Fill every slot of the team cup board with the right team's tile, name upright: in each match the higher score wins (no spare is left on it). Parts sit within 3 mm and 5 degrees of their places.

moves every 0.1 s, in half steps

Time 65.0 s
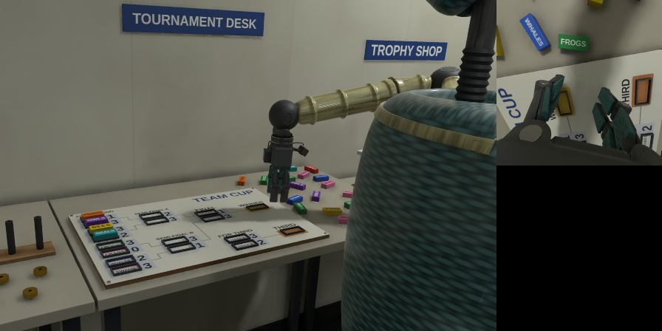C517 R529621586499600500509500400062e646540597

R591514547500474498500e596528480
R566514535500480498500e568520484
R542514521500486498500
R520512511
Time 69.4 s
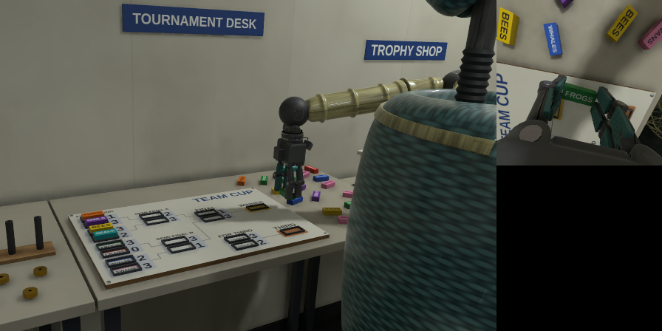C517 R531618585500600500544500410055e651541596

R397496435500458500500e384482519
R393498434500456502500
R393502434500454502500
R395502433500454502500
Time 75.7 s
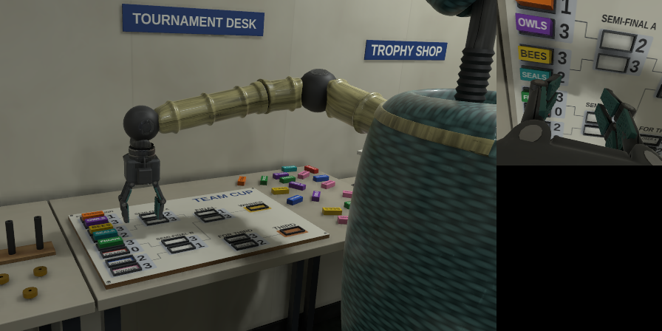C517 R439621539499600500594501534070e547544578

R580502600499522498500
R580500600500522498500
R581498598500524498500
R583498599500524500500
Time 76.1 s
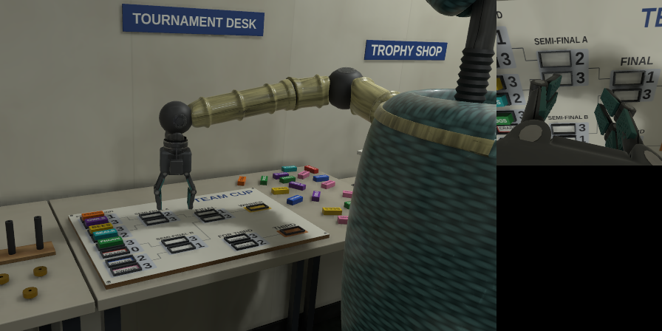C517 R456621560499600500599501517070e568543590

R582500601500522500500
R580500600500522498500e593504531
R579500598500522498500e592504527
R580500600500522498500e591502523
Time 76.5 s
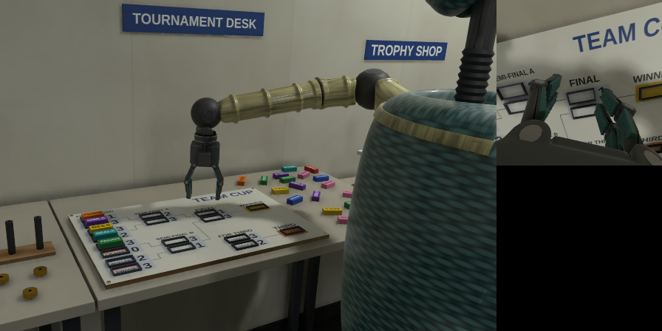C517 R474621582499600500600501500070e589543597

R580498600500524498500e590502518
R581500598500524498500e585506515
R581500598500522498500e582508512
R580500600500522500500
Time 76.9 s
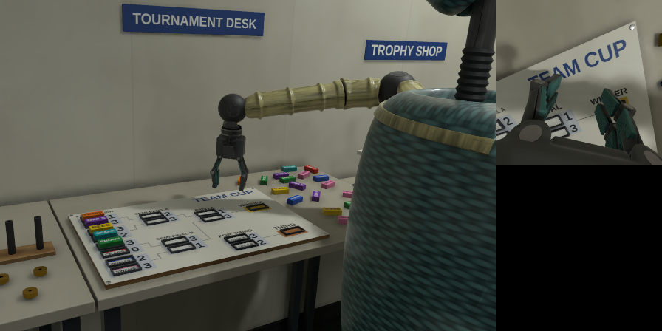C517 R492621604500600500598500483070e608544600

R580500600500522500500
R581498598500522500500
R581498598500524498500
R581500598502524499500
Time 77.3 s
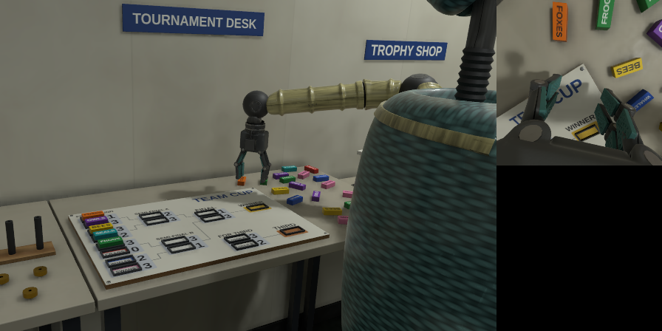C517 R510621626500600499594500466070e624545601

R581500598502522499500e558512498
R581498598500522500500
R580498600500524500500
R578498600502524499500
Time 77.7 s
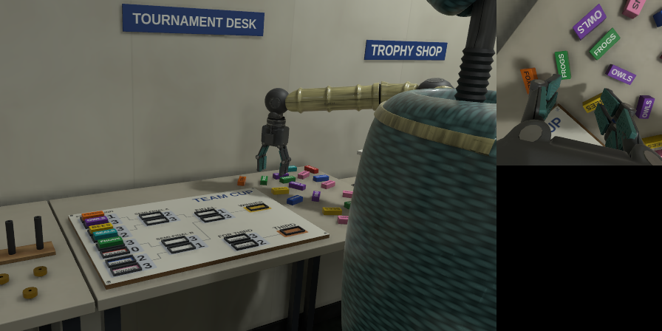C517 R528621648500600499586500450070e636548600

R579498598502522499500
R579498598502522500500
R581500598502522500500
R581500598502522499500e515514499
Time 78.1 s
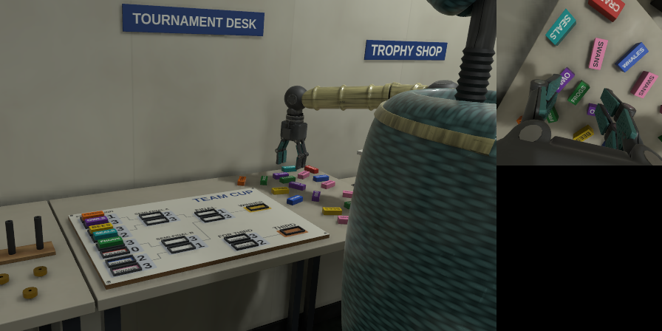C517 R544621667499600499578500438070e642549600

R579500598500524498500
R579504598500524498500
R572510590502520499500
R563512579502518499500
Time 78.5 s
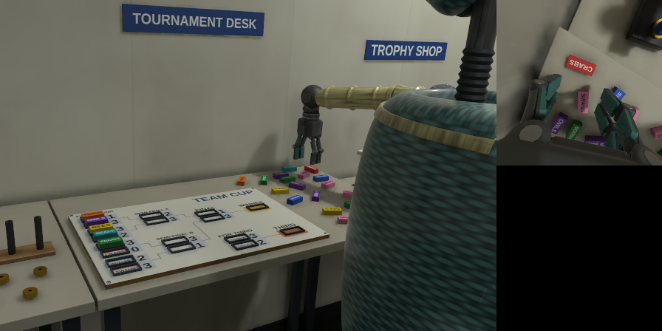C517 R563623690500600499565499424070e642552600

R544514556502512499500
R526514535502508500500
R510512517
R503508505
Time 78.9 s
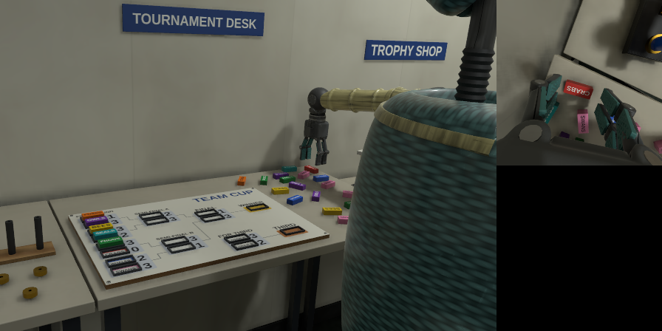C517 R568626697499600499561500421070e639554601

R499506498502500499500
R499502498
hold
hold
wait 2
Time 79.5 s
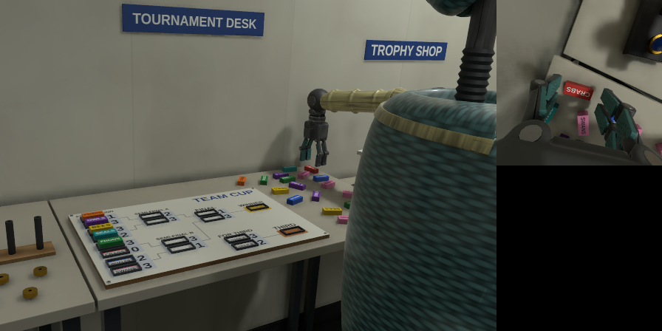C517 R568626697500600500561500421070e639554601

hold
R497496497
hold
hold
hold
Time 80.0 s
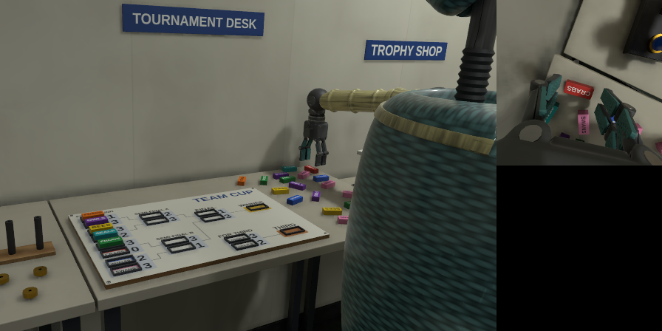C517 R568626697500600500561500421070e639554601

R498510500
R496522499500502500500
R497526497
R497522497
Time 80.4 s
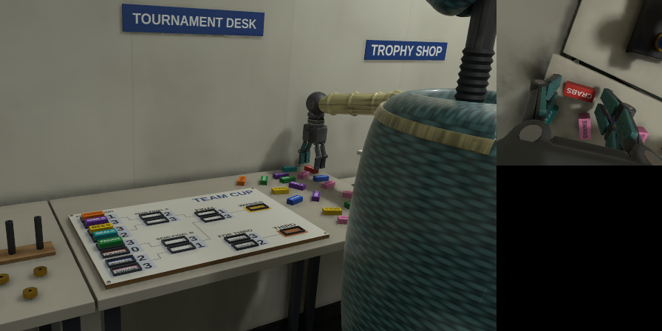C517 R567630697500600500560500420070e638556601

R499514498
R499506498
R500502500
R500500500500500500474
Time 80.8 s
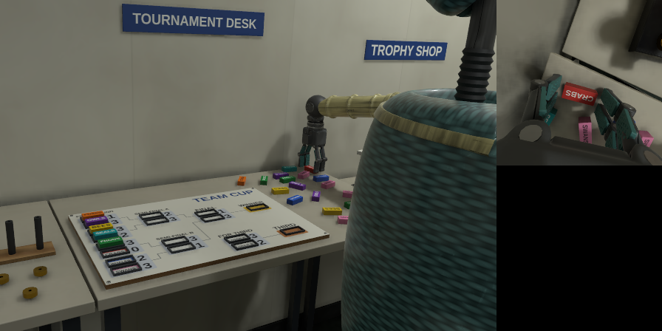C517 R567633696500600500560500420070e638557601

hold
R499498498
hold
hold
hold
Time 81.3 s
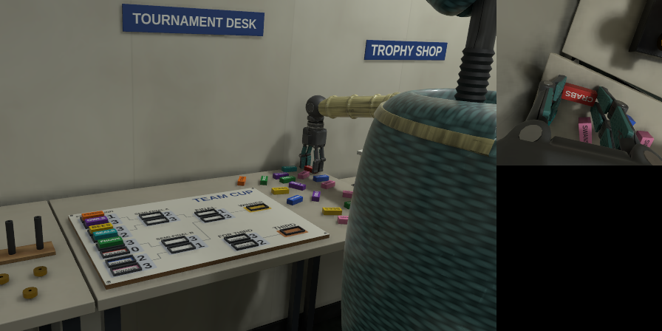C517 R567633696500600500560500420055e638557601

R499486498
R499472498
R496458493500502500500
R491448485500504500500
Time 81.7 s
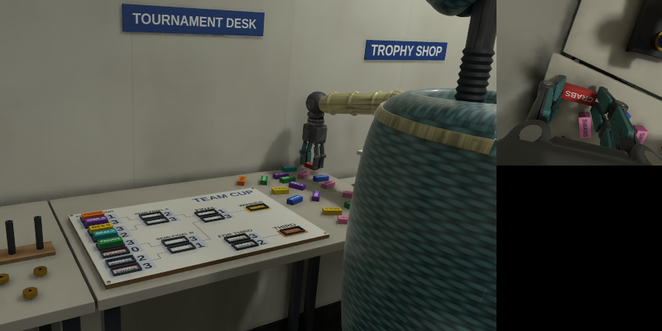C517 R567628696500600500560500420055e639555601

R475448467500508500500
R460454447500514500500
R443470422500520500500
R430484406498522500500e514486495
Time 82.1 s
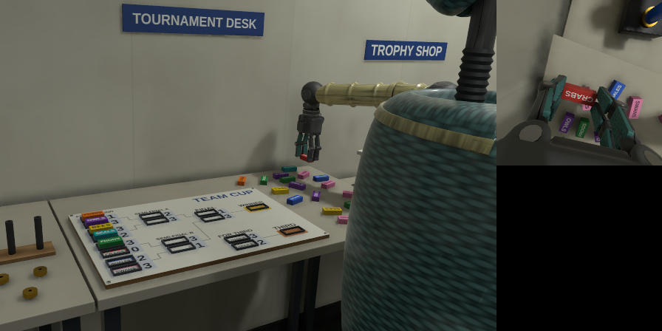C517 R559619685500600501551501414055e643549600

R424496399498524500500e504494499
R421500396498526500500
R421500394498528501500
R421498394498528501500
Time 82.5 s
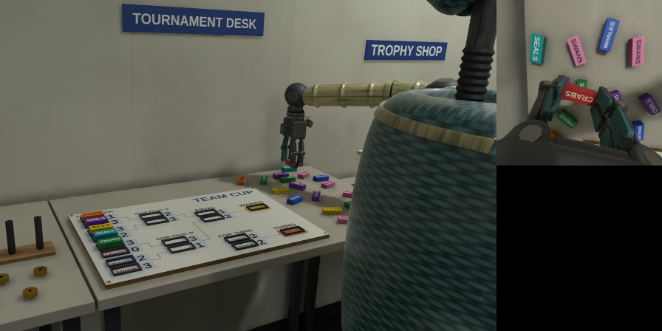C517 R542618663500600501534501406055e643547599

R421498394498526501500
R421500396498526500500
R421500396500528500500e464492503
R421500394500528502500
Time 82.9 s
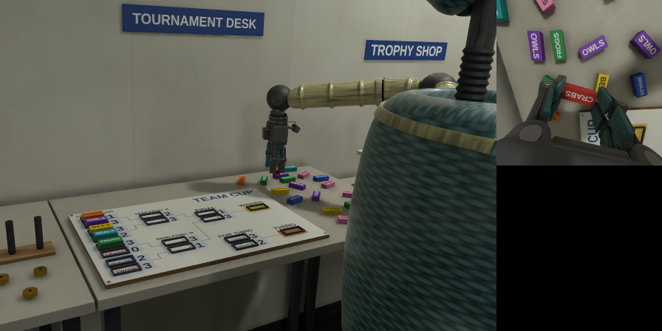C517 R525618641500600501514501401055e637544600

R421500394498526501500
R421500396498526500500
R421500396498526500500
R423500396500526502500e436490501
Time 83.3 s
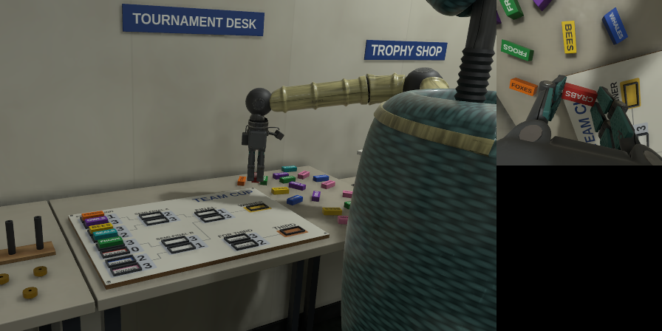C517 R508618618501600500494500400055e625540600

R423498396500526502500e436492499
R423500396498528500500
R421500396498528500500
R421498394500526502500
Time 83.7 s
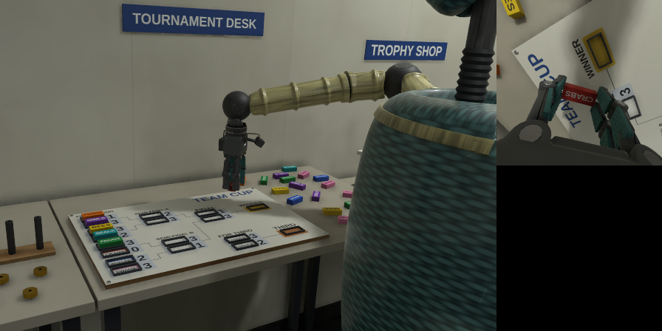C517 R491618596501600500473500404055e608537599

R423498394500526502500
R425498397500526502500e414490483
R422500398500526500500e410494480
R423500396500526500500
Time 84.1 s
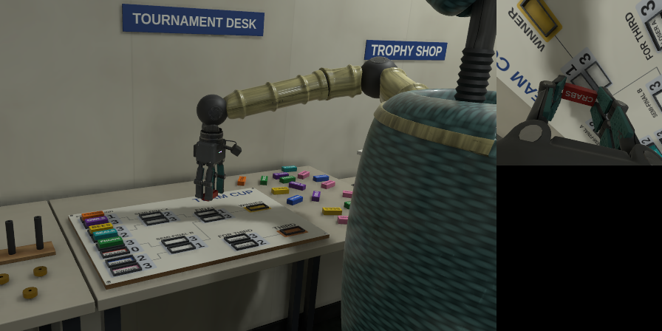C517 R474618574500600501455501411055e589535595

R423500396498526501500
R423500396498526501500
R425500397500526500500
R425500397500528500500e404494454
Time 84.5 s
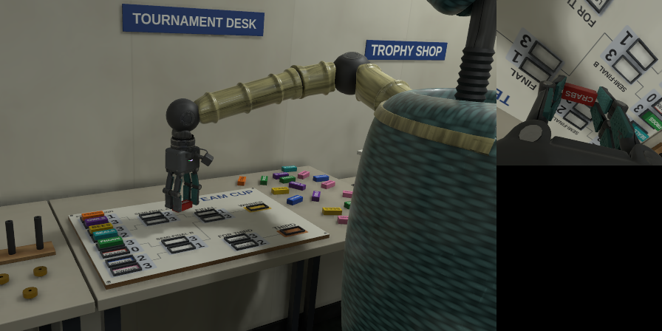C517 R457618551501600500438500422055e568532587

R423498396500528502500e407498450
R423500396500526502500e407496444
R425502397500526502500e408500440
R425506397500526502500e411504437
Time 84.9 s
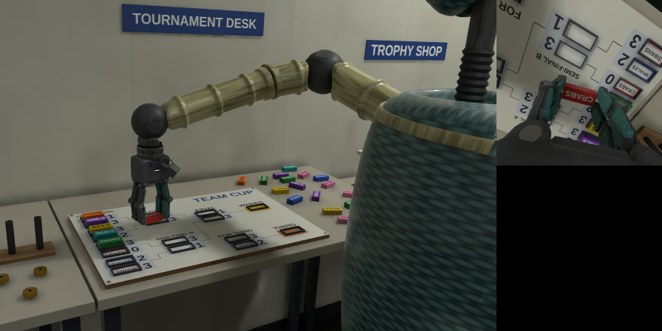C517 R440618529501600500423500436055e547531575

R430510406500524502500e417506436
R440512419500520500500e428508441
R457514440500514500500
R472514462500510502500
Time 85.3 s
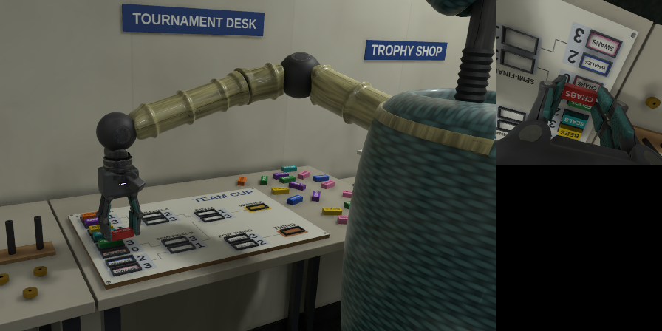C517 R428621512501600500415501448055e531533562

R485512484
R497510495
R500506500
hold
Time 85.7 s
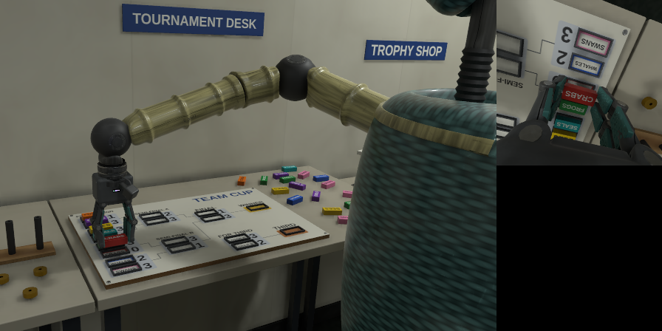C517 R425623509500600500413500450055e529534560

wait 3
R502500500
R504502501
hold
hold
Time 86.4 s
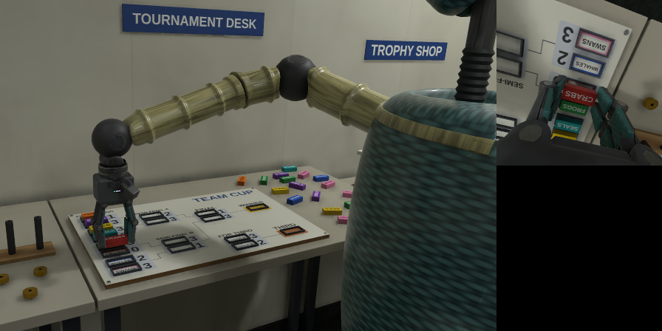C517 R426624509500600500413500450055e529534561

hold
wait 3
R498510500500502500500
R498520500
R498524501
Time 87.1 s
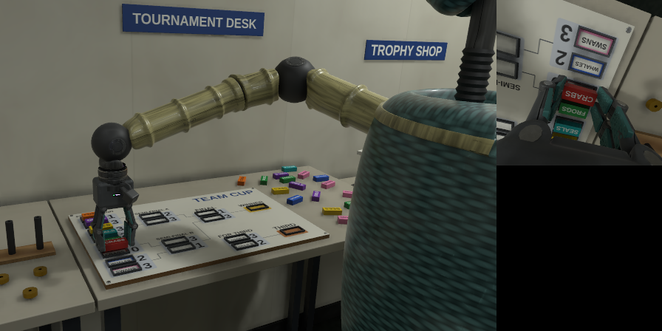C517 R426627509500600500413500451055e529535561

R498520501
R500514500
R500508500
hold
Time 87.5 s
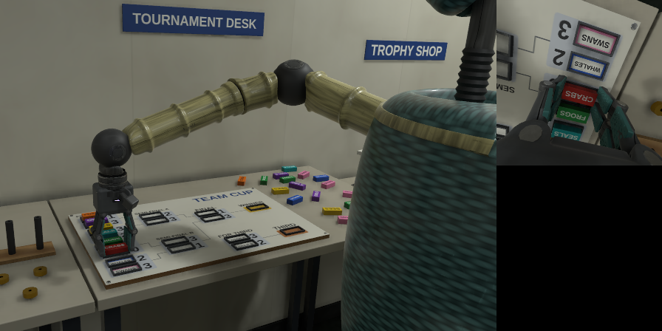C517 R425629509500600500413500451055e528537561

hold
hold
R500500500
R500502500500502500515
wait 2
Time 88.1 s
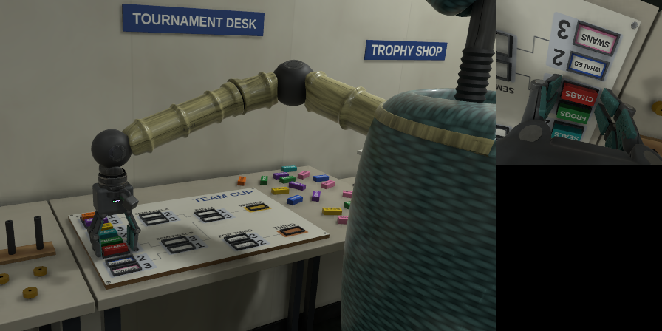C517 R425630509500600500412500452070e528538561

hold
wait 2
R500490500
R500480500
R504468501
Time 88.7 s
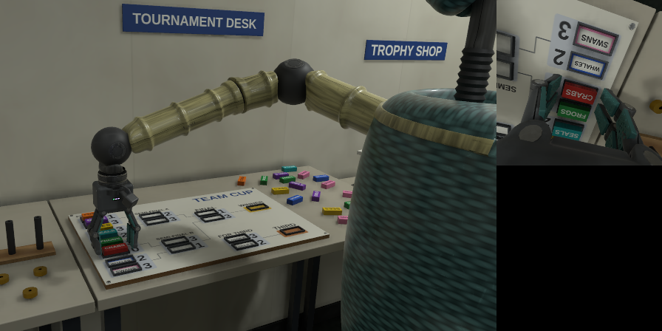C517 R425628509500600500412500452070e528536561

R507464506
R520470517500498500500
R537480532500496500500
R559488552500494500500
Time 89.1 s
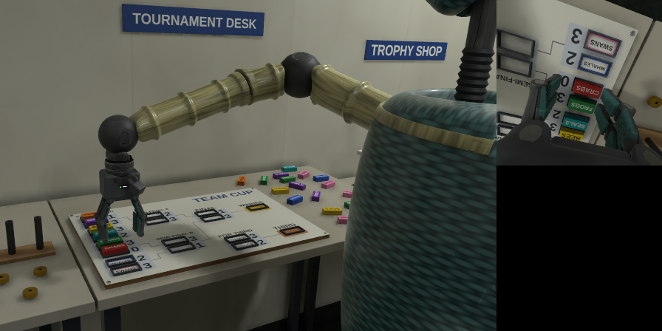C517 R429622512500600500413500451070e534532564

R578496569500494500500
R588500577500494500500
R591500580500494498500e595496565
R593498583500492498500
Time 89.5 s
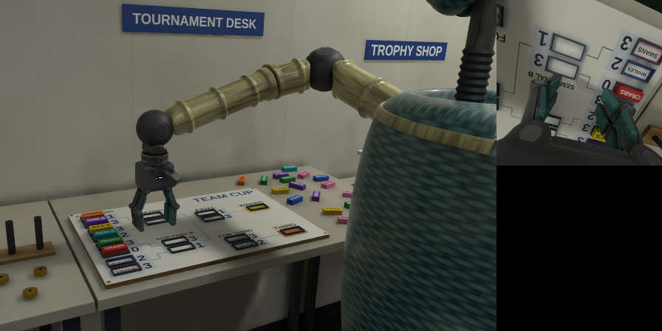C517 R448621529499600500416499446070e552530578

R595500583500492498500
R595500583500492498500
R593500581500492498500
R593500583500494498500e609508543
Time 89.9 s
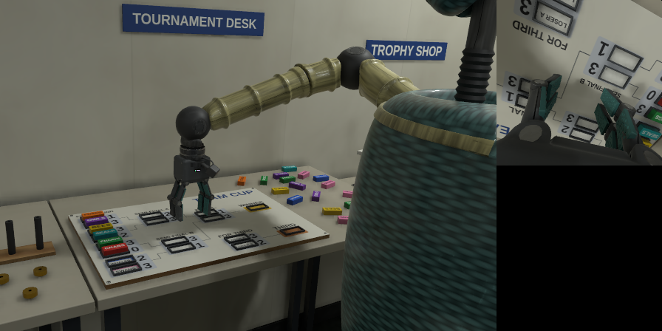C517 R469621547499600500419500441070e575528589

R593500583500494498500
R593500583500492498500
R593498583500492498500
R593498581500492498500
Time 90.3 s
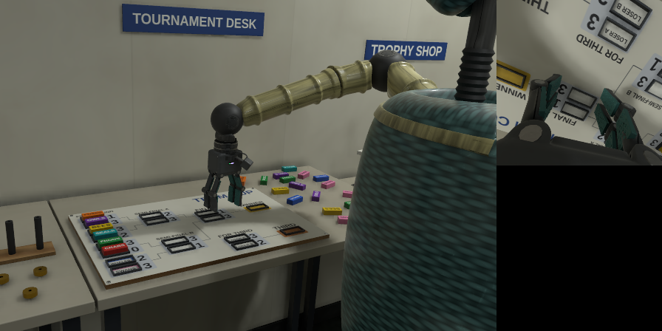C517 R489621565500600500423500437070e600530596

R593500583500494498500e612514515
R591500582500494500500e611518511
R593500583500492498500e612516505
R593498581500492498500e605516499
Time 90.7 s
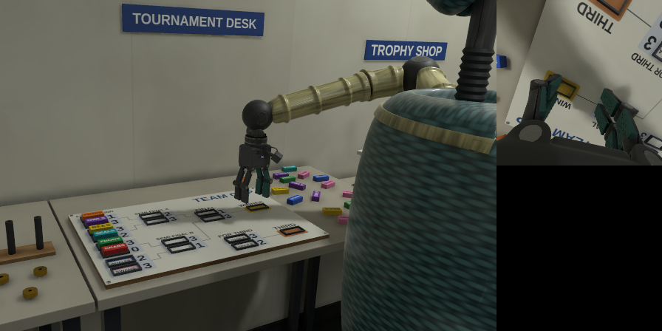C517 R510621583499600500426499433070e625533599

R591500580500492498500e604516495
R591502582500492498500e599520492
R591506580500494498500
R585508575500494498500
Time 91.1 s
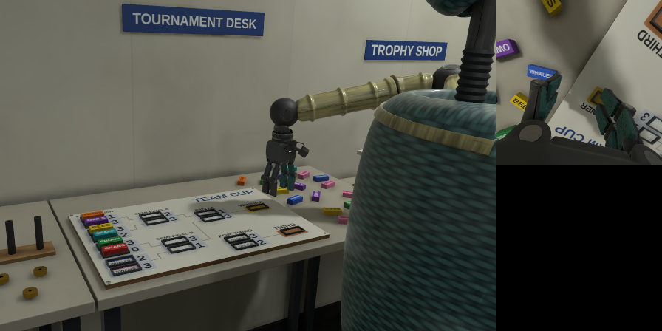C517 R530622600500600499430499429070e647538597

R573510563502494500500
R552512546
R534514531500498498500
R515512514
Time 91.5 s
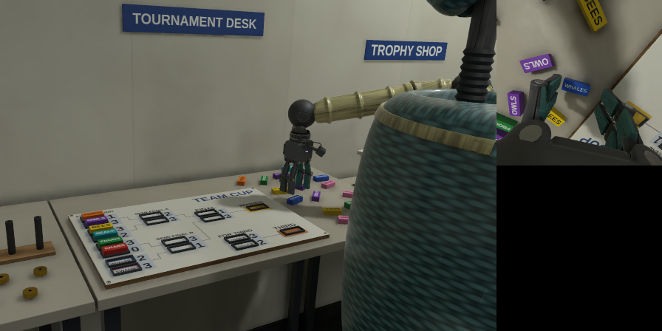C517 R542624611499600500432499426070e659541594

R503510503
R500506500
hold
hold
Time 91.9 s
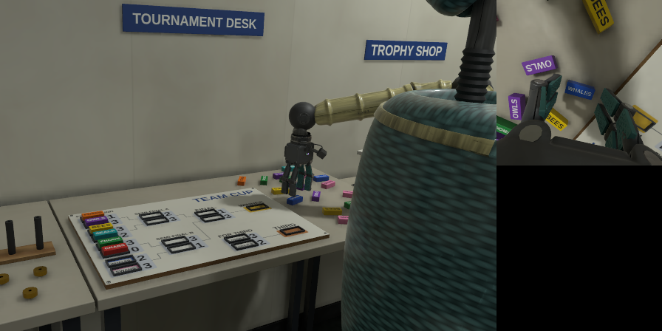C517 R543626612500600500432500426070e659542594

R499500498
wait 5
R499498498
hold
hold
hold
R496510499
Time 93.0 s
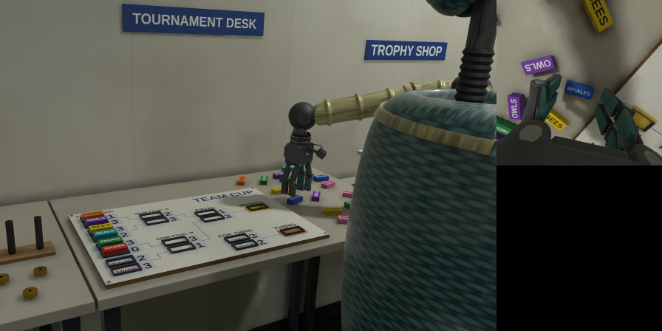C517 R543626612500600500432500426070e658542594

R496522499
R496526499
R498522500
R500514500
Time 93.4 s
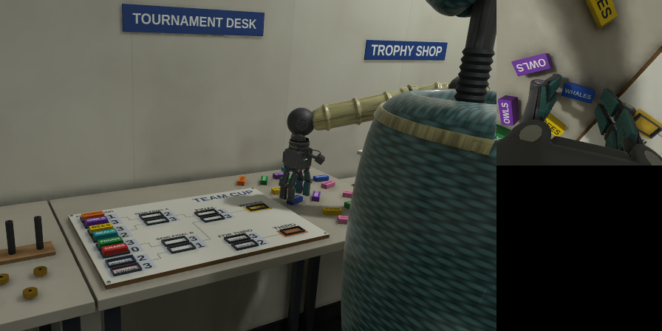C517 R542631612500600500432500426070e657543595

R500508500
hold
hold
R499500498500500500474
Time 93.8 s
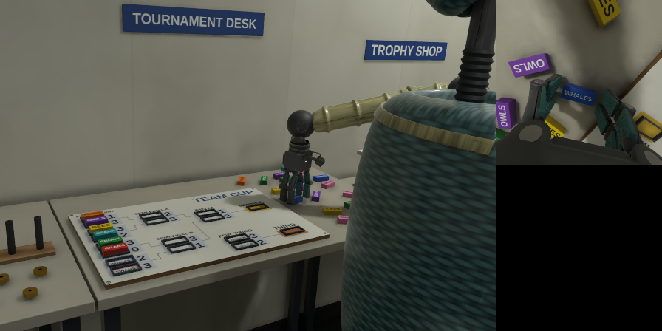C517 R542632612500600500432500426070e657543595

hold
hold
R500498500
hold
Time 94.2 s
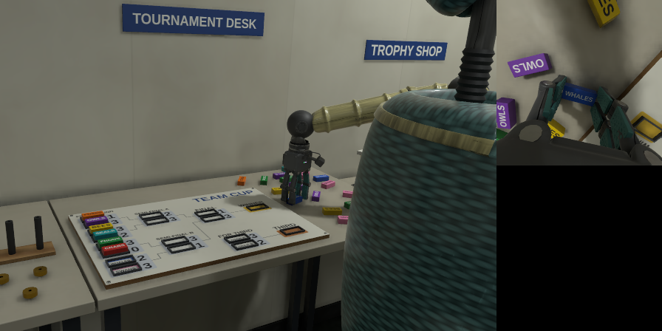C517 R542632612500600500432500426055e657543595

hold
hold
R500488498e504502499
R499474498e509500498
R495460495500496500500
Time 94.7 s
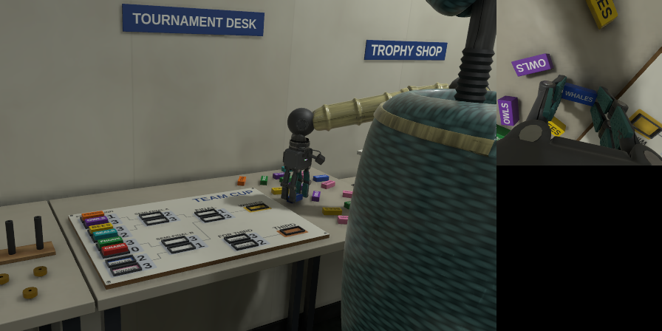C517 R542630612500600500432500426055e658544595

R487450486500492500500
R469450468500478500500
R451456449500464498500
R431472429500450498500
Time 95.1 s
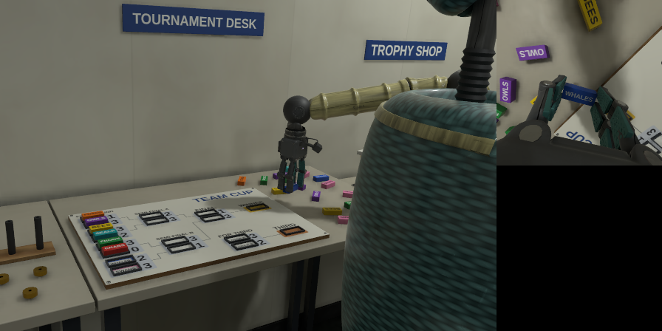C517 R538621607500600500442500419055e653539595

R414488413500440500500
R407496403500434500500e405490516
R407500401500430500500
R407500403500430502500
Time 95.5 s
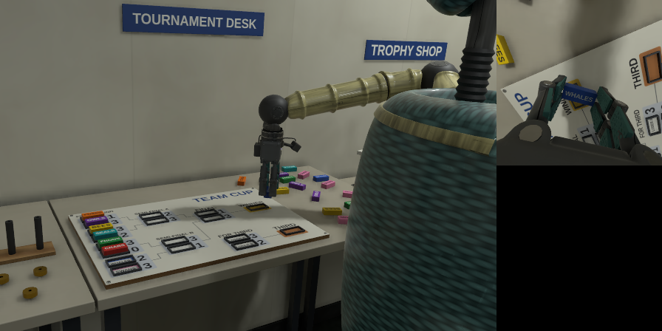C517 R517618586501600501491501400055e633535598

R405500402498430501500
R405498402498430501500
R405500402500432502500e386502494
R405500402500432502500
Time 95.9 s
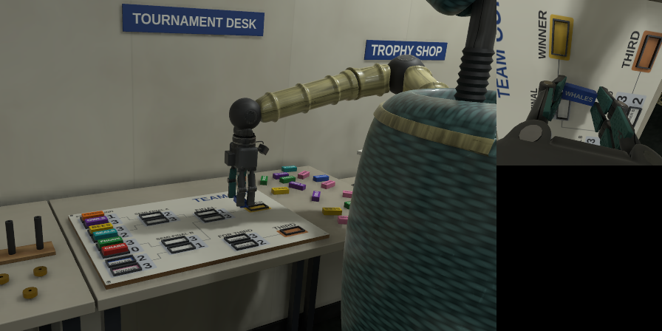C517 R499618567500600500536500407055e608533598

R407500403500430500500
R407500403500430500500
R405500402500432502500
R405500402500432502500e383514465
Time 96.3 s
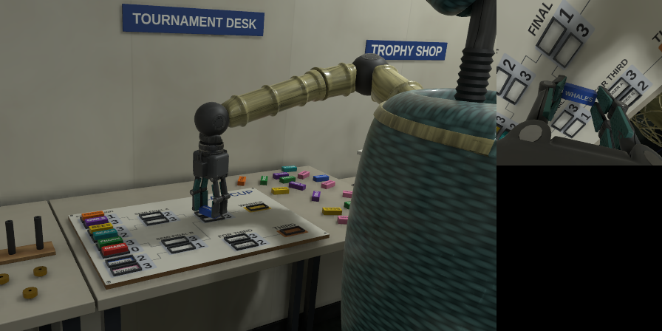C517 R476618543501600500582500443055e581533592

R407500403500432502500e388520462
R407500403500430502500
R406498405500430502500
R406502405500432500500
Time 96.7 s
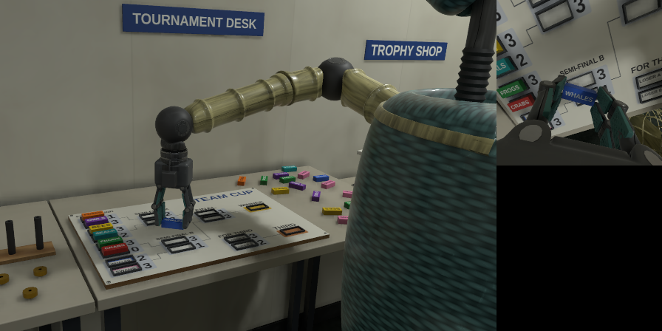C517 R458618525500600500599499486055e556537582

R406504405500434502500
R413510412501438502500
R426512424501444502500
R446512445500458502500
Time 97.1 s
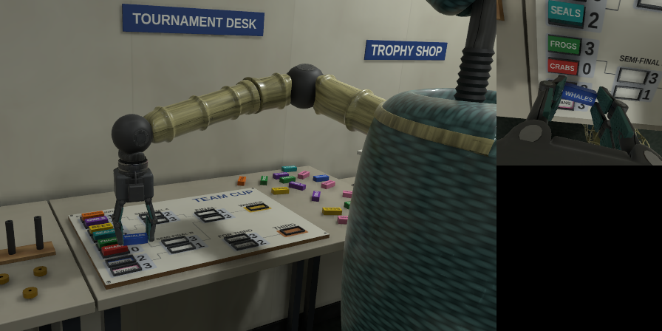C517 R437620503501600500592499538055e535541568

R465514467500474502500
R483514485500488502500
R495510497
R500506502
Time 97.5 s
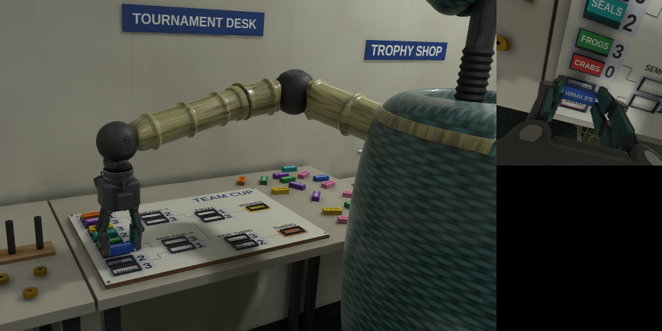C517 R432623498500600500587500550055e530544564

hold
hold
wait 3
R502500500
hold
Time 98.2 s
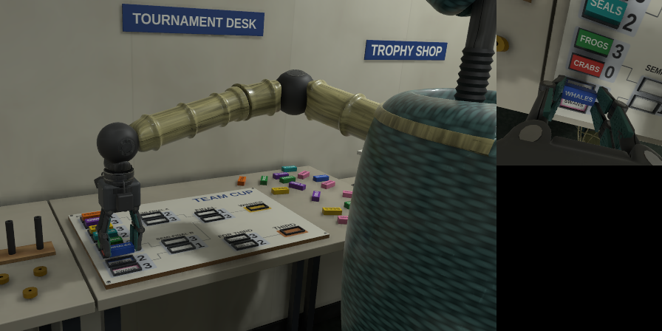C517 R432623499500600500587500549055e530544564

hold
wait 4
R500510500
R499522498e498518501
R499526498e498520501
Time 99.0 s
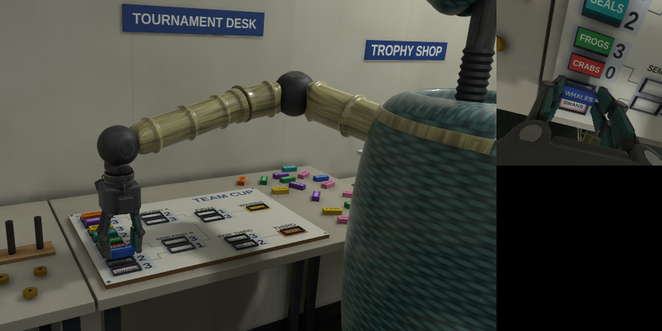C517 R432625499500600500587500549055e529546564

R498522500e496514499
R500514500e498508500
R500508498e498506500
R500504498
